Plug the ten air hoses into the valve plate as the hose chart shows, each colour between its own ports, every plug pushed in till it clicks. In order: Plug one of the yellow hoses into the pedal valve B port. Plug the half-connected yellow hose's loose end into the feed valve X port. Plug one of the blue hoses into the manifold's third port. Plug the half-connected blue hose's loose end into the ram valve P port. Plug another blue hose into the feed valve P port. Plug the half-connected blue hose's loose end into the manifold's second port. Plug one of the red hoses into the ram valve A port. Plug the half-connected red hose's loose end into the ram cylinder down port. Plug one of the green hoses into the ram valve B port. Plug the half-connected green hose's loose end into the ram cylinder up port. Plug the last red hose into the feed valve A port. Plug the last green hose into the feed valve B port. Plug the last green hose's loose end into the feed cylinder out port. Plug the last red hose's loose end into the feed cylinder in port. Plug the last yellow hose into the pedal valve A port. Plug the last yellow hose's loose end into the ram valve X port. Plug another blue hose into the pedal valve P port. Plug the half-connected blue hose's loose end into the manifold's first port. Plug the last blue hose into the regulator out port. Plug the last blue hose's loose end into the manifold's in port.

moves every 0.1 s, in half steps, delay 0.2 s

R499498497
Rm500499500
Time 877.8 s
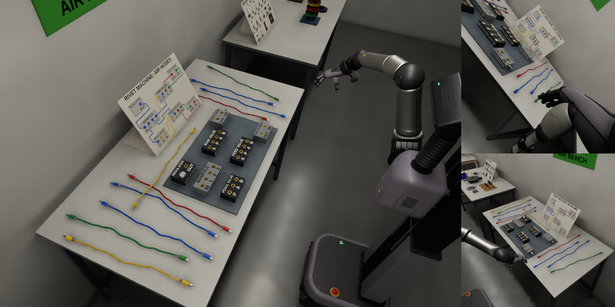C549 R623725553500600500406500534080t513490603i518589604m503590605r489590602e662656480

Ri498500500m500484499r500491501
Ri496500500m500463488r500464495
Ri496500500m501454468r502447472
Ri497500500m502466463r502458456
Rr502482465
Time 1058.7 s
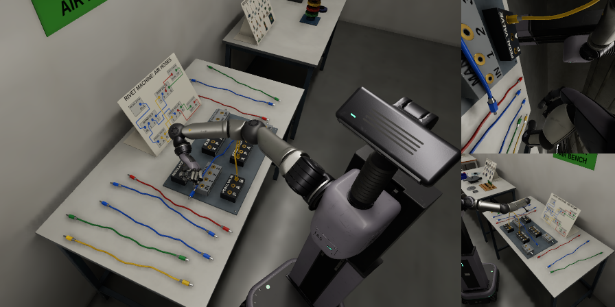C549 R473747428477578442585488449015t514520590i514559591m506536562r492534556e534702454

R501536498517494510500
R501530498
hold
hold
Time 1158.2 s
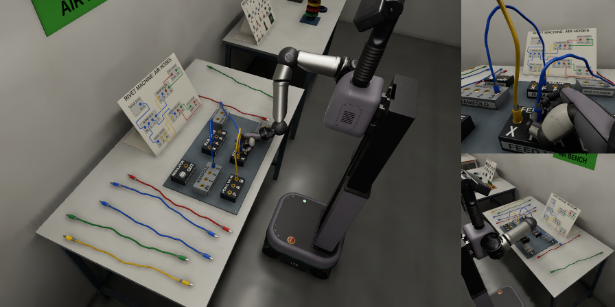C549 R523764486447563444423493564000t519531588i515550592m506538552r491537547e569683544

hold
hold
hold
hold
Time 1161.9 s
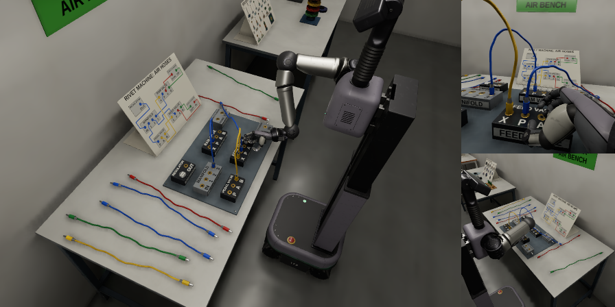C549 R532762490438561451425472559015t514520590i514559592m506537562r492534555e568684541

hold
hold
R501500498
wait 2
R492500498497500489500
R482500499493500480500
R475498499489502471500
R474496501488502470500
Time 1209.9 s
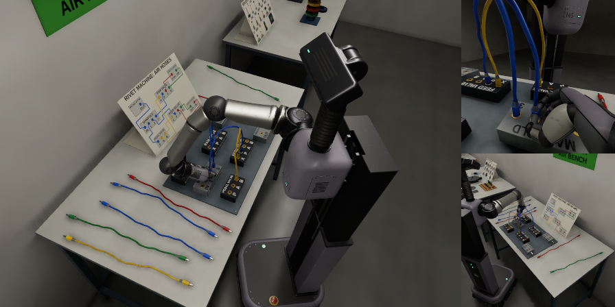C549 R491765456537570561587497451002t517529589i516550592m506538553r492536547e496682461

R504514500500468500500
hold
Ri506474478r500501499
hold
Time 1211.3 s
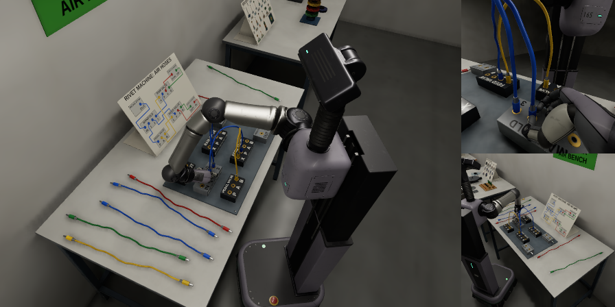C549 R490764452526570566595495468014t517521591i514557592m506537555r492535549e496682456

R494488478489500471500t498500500m500500504r500499504
R498492487493500480500m500501503
R500496493497500489500r500500502
hold
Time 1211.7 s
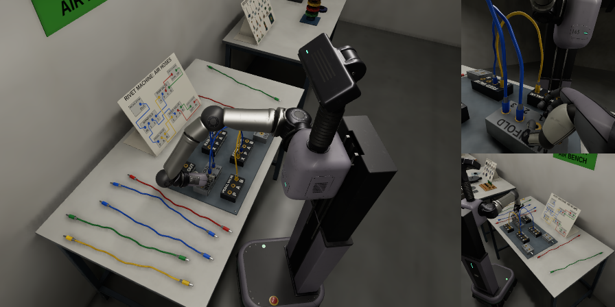C549 R489762448537569563593479469015t515520591i514559592m506536561r492534554e495688453

hold
hold
R503478499498496503500
R500454500495494509500
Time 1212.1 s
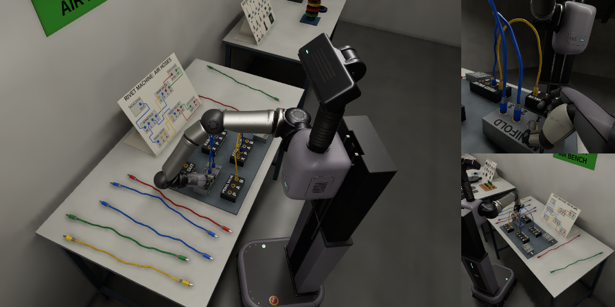C549 R488762448539568562592476469015t514520591i514559592m506537562r492534556e495689452

R500420500491490516500
R499396502488488521500
R499378502487486522500
R499368502486484524500
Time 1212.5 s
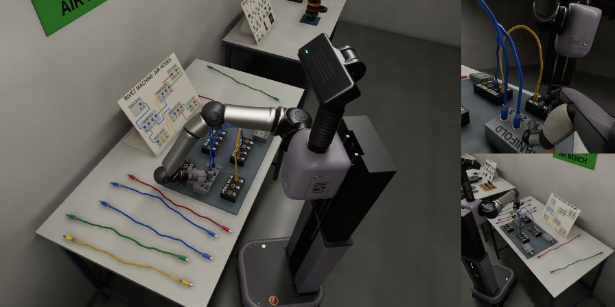C549 R488752448531573561595482474015t514520591i514559592m506537562r492534556e496677456

R499364502485482526500
R499364502483482525500
R499370502486484524500
R500378500487486522500
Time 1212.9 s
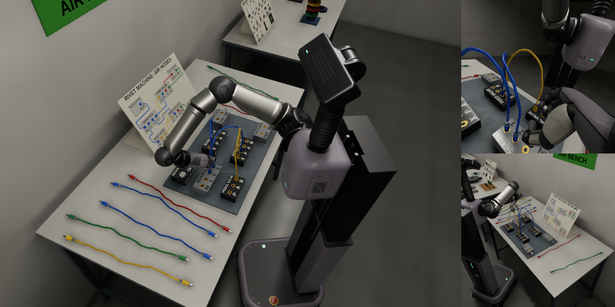C549 R486730448513582556599494485015t514520591i514559592m506537562r492534556e504656463

R500392500489488519500
R500410500491488516500
R500442500
R500470500497496505500
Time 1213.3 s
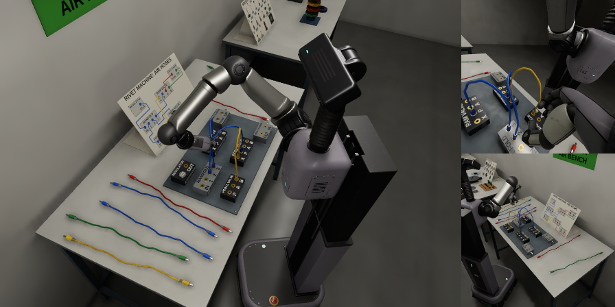C549 R486711449499586550600505493015t514520591i514559592m506537562r492534556e514644468

hold
hold
hold
hold
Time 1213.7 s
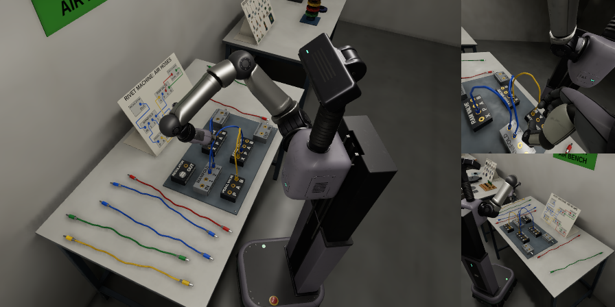C549 R485708449496587549600508495015t514520591i514559592m506537562r492534556e516643469

B499499504
B495495514
B489489528
B484483543
B479478555
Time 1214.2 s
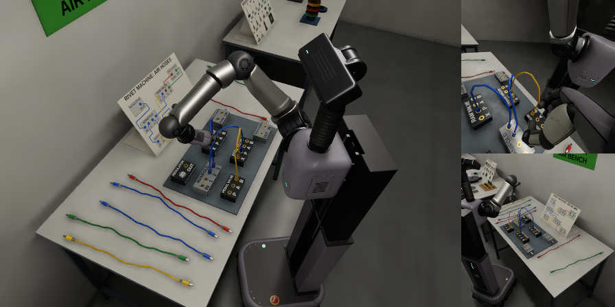C549 R485708446494587549600507498015t514520591i514559592m506537562r492534556e515643469

B476474565
B473472572
B472470576
B472470576
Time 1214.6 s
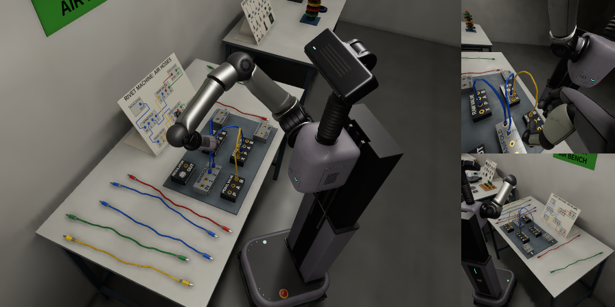C549 R490708440486587547598508516015t514520591i514559592m506537562r492534556e515643467

B474471573
B476474567
B479478558
B483483545
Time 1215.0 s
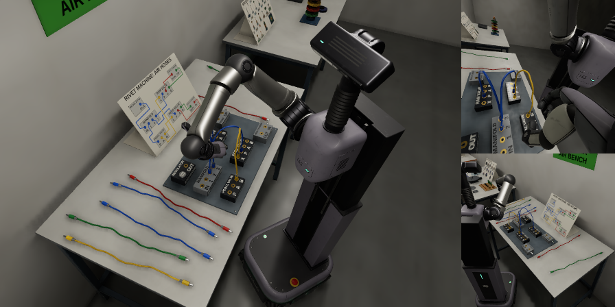C549 R496708432475587542592508538015t514520591i514559592m506537562r492534556e514643464

B489488531
B494494516
hold
hold
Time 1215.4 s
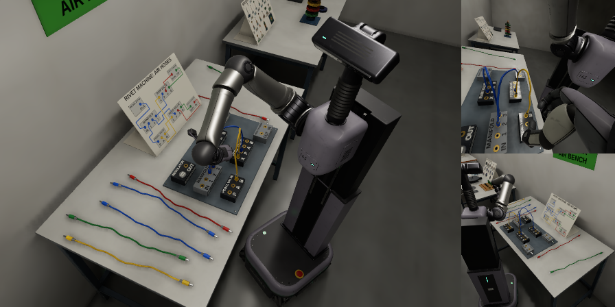C549 R498708429472587540589508545015t514520591i514559592m506537562r492534556e514643462

hold
hold
hold
hold
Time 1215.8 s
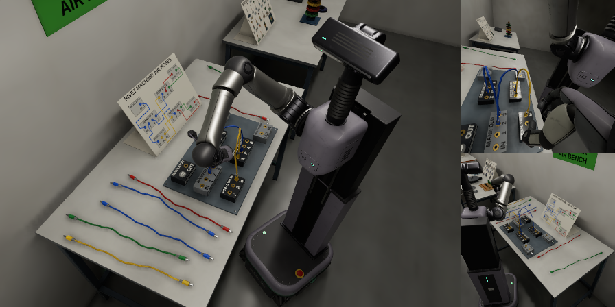C549 R498708429472587540589508545015t514520591i514559592m506537562r492534556e514643462

hold
R520508498503506502500
R540520498510514503500
R570536499516524505500
R593546496518534506500
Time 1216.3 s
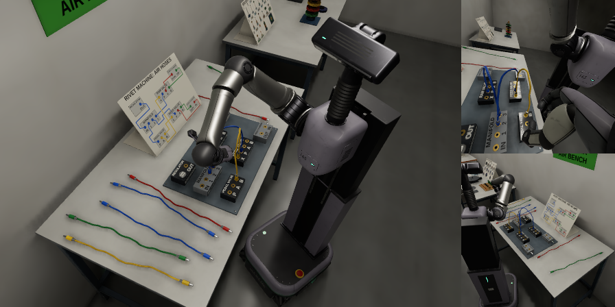C549 R501709429472586543590508543015t514520591i514559592m506537562r492534556e514642461

R608550493519542504500
R614548490519546504500
R616542484518550501500
R616536480516554500500
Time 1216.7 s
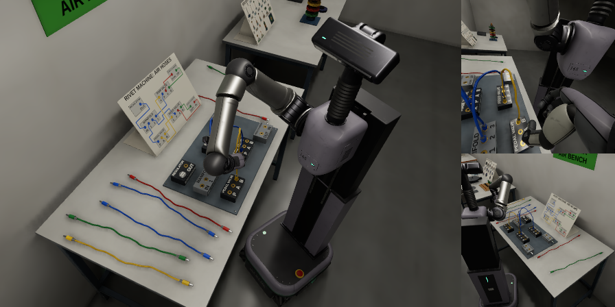C549 R514716429479581555596507527015t514520591i514559592m506537562r492534556e516642456

R613530473515556497500
R609524468515558495500
R602518460514560492500
R597512452514560492500
